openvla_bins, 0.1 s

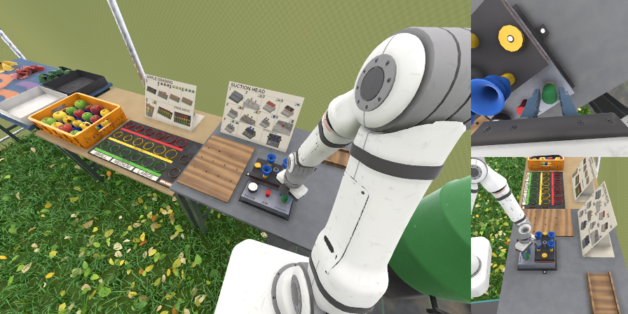R 205 165 712, 0 65 76, 56 63 -53, 33. Base. Camera 737, 0 -64 -77

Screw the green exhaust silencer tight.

128 128 128 128 128 128 77 128 128 128
